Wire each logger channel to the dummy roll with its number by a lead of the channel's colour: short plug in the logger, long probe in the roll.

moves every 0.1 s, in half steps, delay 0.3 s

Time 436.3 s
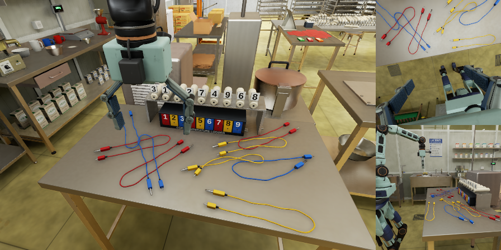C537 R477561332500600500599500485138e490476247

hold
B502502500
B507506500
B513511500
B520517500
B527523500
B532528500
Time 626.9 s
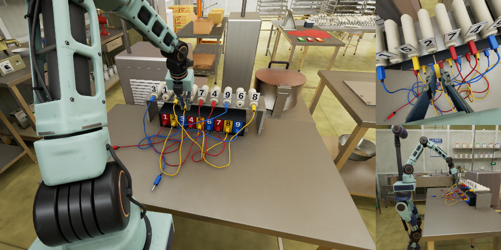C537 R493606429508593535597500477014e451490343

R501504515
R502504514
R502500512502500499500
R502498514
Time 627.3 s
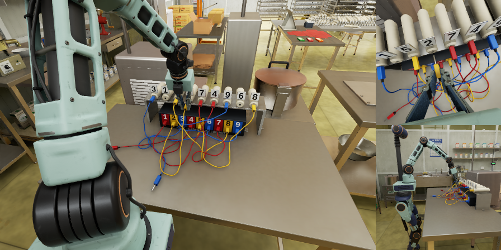C537 R493606429508593535597500477014e451490343

R504500518
R505500522
R506500523
R505500528502500499500
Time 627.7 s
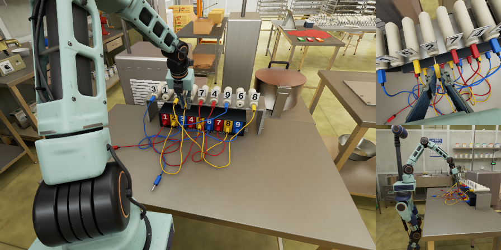C537 R494606433509593535597500477014e451492346

R506500532
R507500535
R509500539506500498500
R507500535e500510513
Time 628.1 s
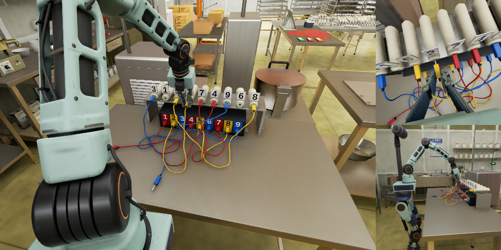C537 R495606436508594534597500477014e452494349

R506500532508500499500e499510511
R507500535e503506508
hold
R505500528508500497500
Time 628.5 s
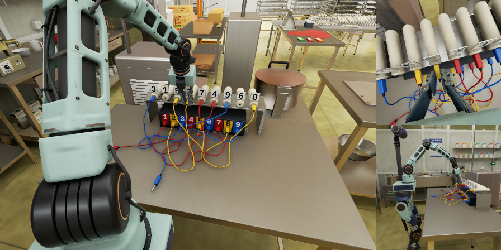C537 R496606439508594534597500477014e452497352

R504500518506500498500
R501500510
R500500506
R499500504504500499500
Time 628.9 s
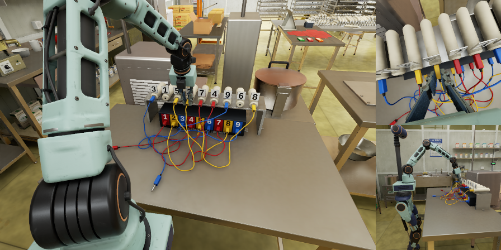C537 R496606440508594534597500477014e452497352

hold
hold
R500500500500500500500
hold
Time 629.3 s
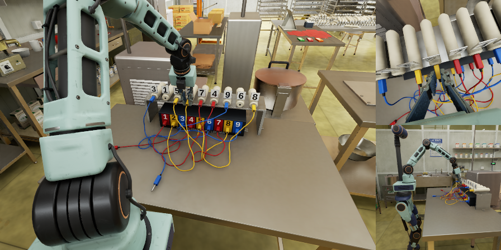C537 R496606439508594534597500477014e452496351

hold
hold
R499500503502500499511
R499500504504500499500
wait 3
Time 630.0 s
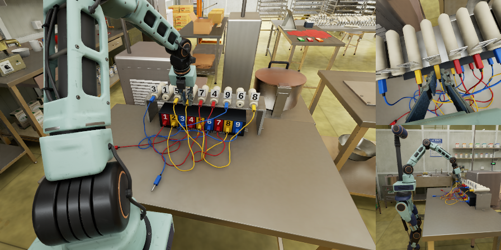C537 R496606440508593535597500477022e451496351

hold
R499484490
R494470477
R488466449
R478472425500496500500
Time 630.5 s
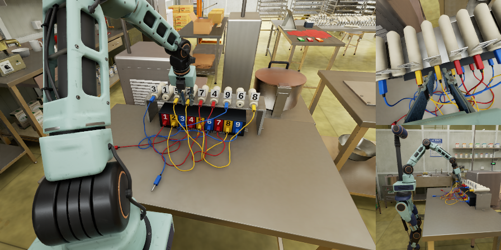C537 R496606440508593536597500477025e452496351

R453490421498478501500
R427512431498458501500
R406530457497440499500
R396534477496428499500
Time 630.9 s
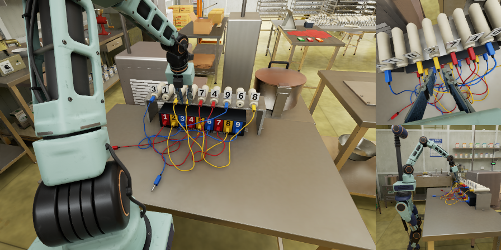C537 R492599428507593536598500480025e451486336

R388532486496420501500e512504511
R388530486496420501500
R390524486498422501500
R388522486498422501500
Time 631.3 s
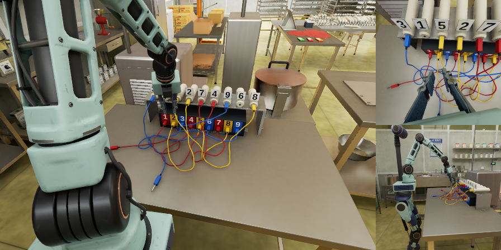C537 R474604420494593536598499519025e454484332

R393528487499424503500
R401534486499428503500
R410540488498432501500
R417544490500440500500
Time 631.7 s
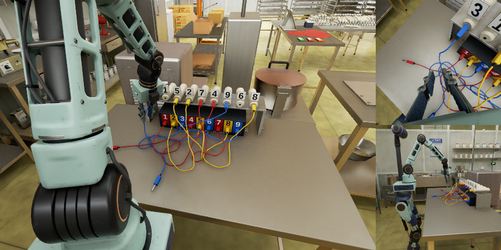C537 R446610417474594523565500576025e455487338

R423550490501446502500e480536547
R429552490501450502500
R438552491500456500500
R444548491500460500500
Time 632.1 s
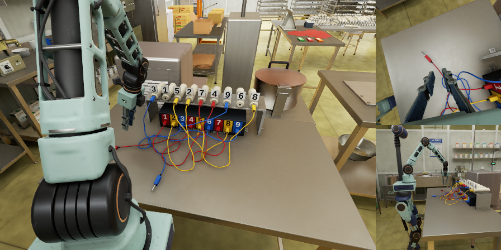C537 R427620414467594507521500598025e452494348

R456538494500468500500
R471524495500480500500
R487510498502490499500
R496502499
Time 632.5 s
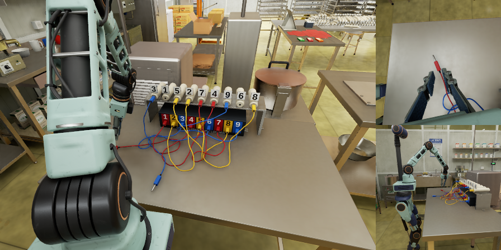C537 R414630413466594496489501599025e447502357

hold
hold
R500518500
R500538500499502503500
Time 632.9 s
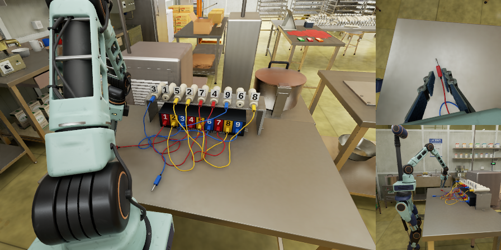C537 R411632412467594494482500598025e447503358

R498552501
R498552501
R499542498
R500526500
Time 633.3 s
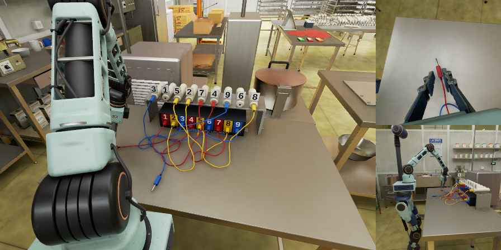C537 R411638412466594494483501598025e447507362

R500510500
hold
hold
R500506500500500500475
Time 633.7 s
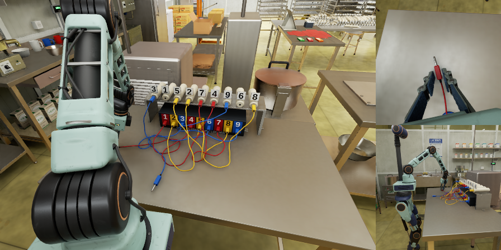C537 R411645412466594494483500599025e448511364

hold
hold
hold
hold
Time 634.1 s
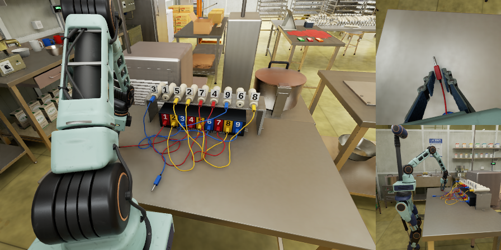C537 R411645412466594495483499599020e448511364

hold
R499486498
R499462498497500499500
R500430500498502501500e493460465
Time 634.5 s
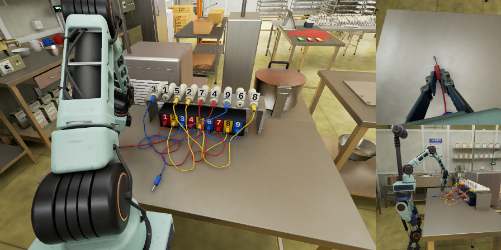C537 R411645412466594494483500599014e448511364

R503406501500506500500
R512396498500522500500
R523404492498542501500
R534432489498562501500
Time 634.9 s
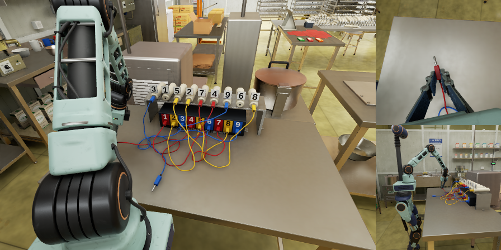C537 R411635412465594494484500599014e447506360

R541462489500574500500
R545478489500578500500
R546482493499578498500
R548482499499580498500
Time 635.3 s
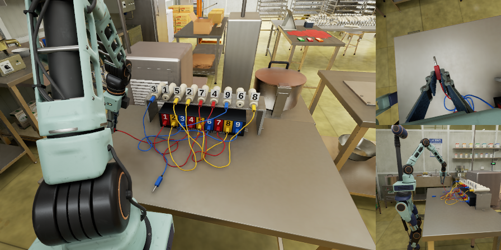C537 R418617410466594510528500596014e449490342

R548482505499578498500
R548482512500578500500
R549482515502578499500
R552480517501580497500e446498471
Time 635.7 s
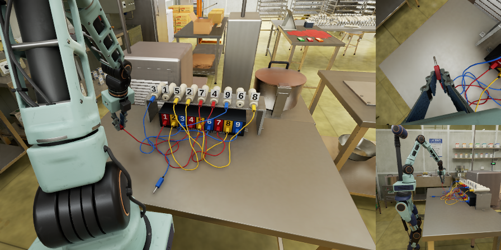C537 R428613409477594527577500564014e447484331

R555478520501580497500e434504480
R566476533501576497500e437512495
R578474546501566497500e449520512
R586474558500542500500e477522533
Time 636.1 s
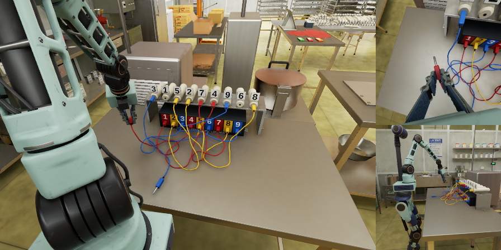C537 R439608413496594535599500510014e437483325

R585476567500520500500e505520547
R571492569e517524558
R554508567e516528560
R531516555e508528550
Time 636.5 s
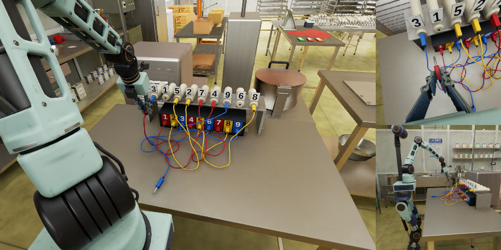C537 R455603422508594534597500478014e431486328

R514518537
R504512518
hold
hold
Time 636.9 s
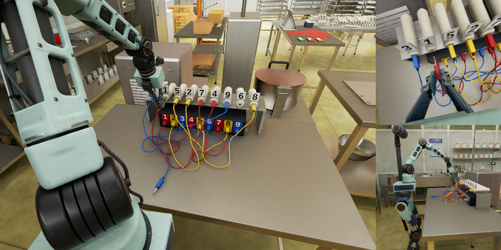C537 R465605435509594534597500476014e434492341

hold
R501500508
R501500515
R502500514
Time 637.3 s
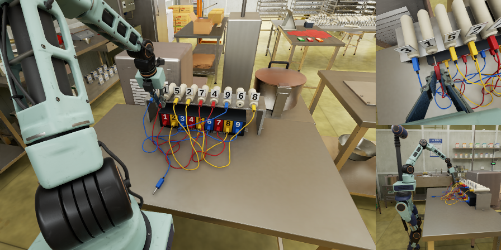C537 R465606437509594534597500476014e434494343

R502500512503500501500
R502500514
R503500516
R505500522
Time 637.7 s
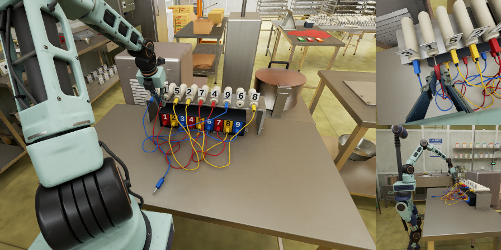C537 R466606440508593535597500476014e435495345

R506500523
R506498525502500499500
R507498529
R507498529504500499500
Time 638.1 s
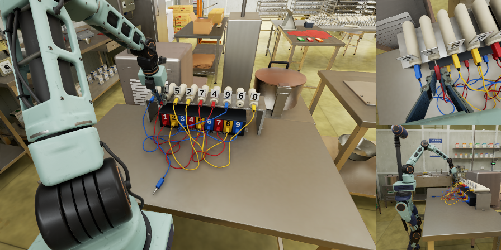C537 R467606444508593535597500476014e435497348

R509498533506500498500
R508498531
R509498533
R508498537
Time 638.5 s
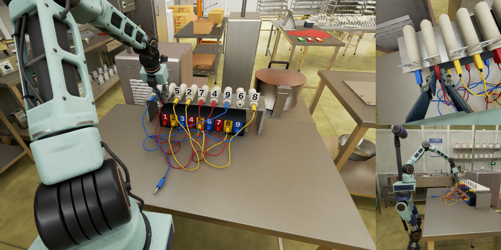C537 R467606447508594534597500477014e436499351

hold
R507498527
R503500516
R503500508506500500500
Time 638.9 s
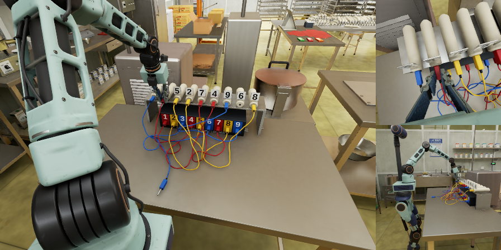C537 R468606447508594533597500477015e436500352

R501498504
R501498504
hold
hold
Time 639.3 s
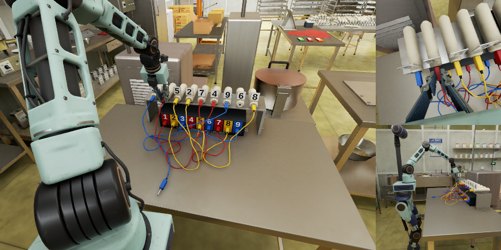C537 R468606448508594534597501477014e436499351

R500500500500500500500
hold
hold
hold
R501500502502500499511
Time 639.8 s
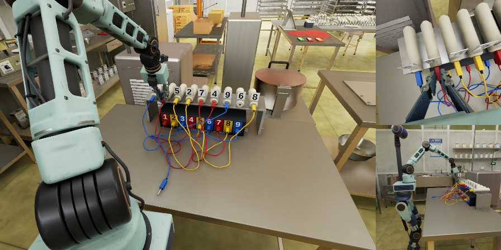C537 R468606448508594534597500477014e436499351

R501500502503500497500
hold
R498500501
hold
hold
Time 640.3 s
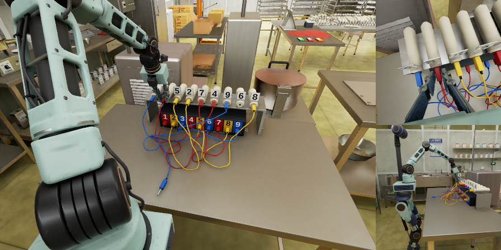C537 R468606448509593535597499477025e436499351

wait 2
R499484490
R494470477
R487464447
R484470419500506500500
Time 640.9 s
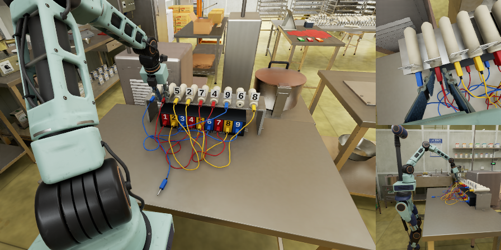C537 R468606448509593535597499477025e436498350

R486488408500524500500
R491506410498546501500
R500522424498564501500
R507526439500576500500
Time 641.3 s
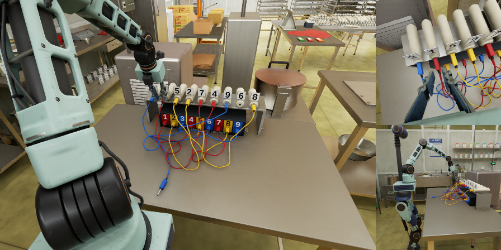C537 R465599435510593536596500473025e433489336

R510528442499582498500e400550497
R509528444497580499500e404558504
R510528442500580500500e419562510
R511528444500582500500
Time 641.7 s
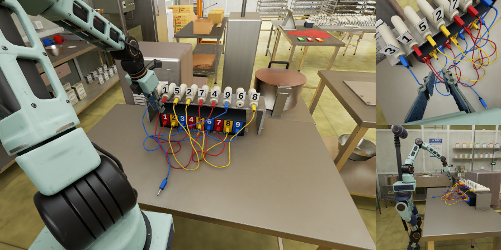C537 R465604419525593527572501431025e417494331

R510530442500582500500
R509530444500580500500
R508528442500580500500
R510528442500580500500
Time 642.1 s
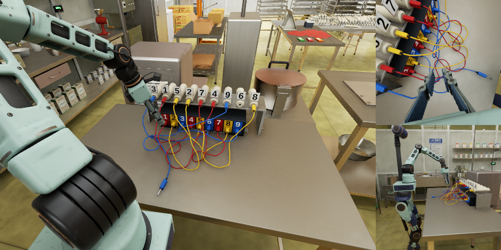C537 R467610406535593507520500402025e401507334

R508530442500580500500
R508530442501580502500
R508530441501580502500e499538536
R508530441500582500500
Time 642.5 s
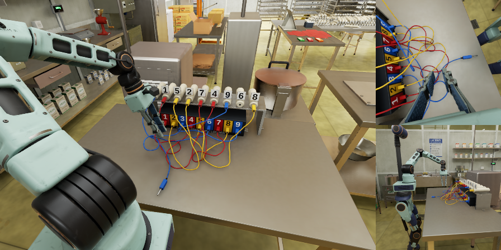C537 R468616394533593486461500408025e397517340

R508530442500582500500
R508528442502580499500
R508528442502580499500
R507528445502578499500e521520533
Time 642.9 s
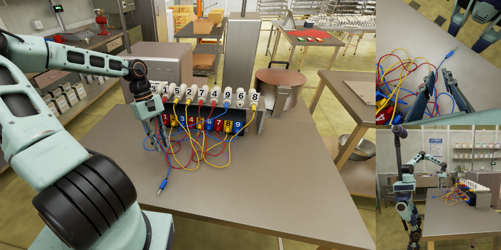C537 R470623381519593470415500447025e398524347

R506526448500574500500e523518532
R506522454500566500500e522514529
R503518465500550500500
R503512476500532500500
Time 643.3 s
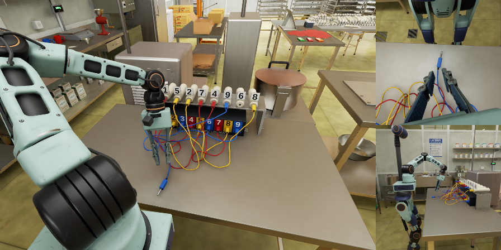C537 R471629369499594465400500504025e402528354

hold
R499500498500504500500
R500500500500500500500
hold
